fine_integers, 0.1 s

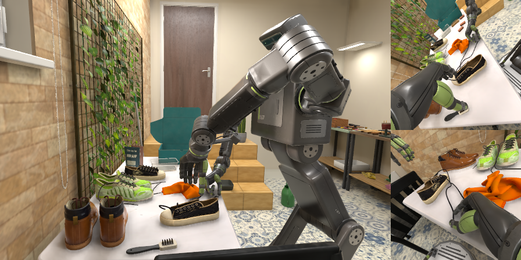R 231 -199 21, 1 82 -57, 100 -1 0, 6, tips 15 32 124, 15 62 125, 7 44 73, -10 40 66, -21 39 60. L 415 94 184, 2 -1 -100, 3 100 -1, 80, tips 15 1 125, 21 -94 126, 4 -94 126, -13 -95 121, -28 -96 107. Base. Camera 643 811 467, -29 -95 -13, -96 29 2
23104,-19931,2079,-16480,-16268,-8660,606,1464,3201,12442,1548,6223,12499,659,4391,7338,-993,4032,6570,-2111,3879,6034,41546,9351,18419,528,31257,-197,8019,1496,103,12473,2085,-9420,12570,379,-9411,12568,-1281,-9495,12142,-2755,-9609,10655,0,0,0

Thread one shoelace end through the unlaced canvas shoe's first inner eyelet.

22708,-20609,3380,-16456,-16256,-8668,591,1462,3161,12449,1545,6206,12503,655,4398,7378,-1010,4080,6545,-2106,3902,6110,41570,9355,18407,526,31256,-190,8015,1481,90,12475,2083,-9416,12573,378,-9390,12568,-1274,-9578,12135,-2748,-9613,10673,-18,-8,2
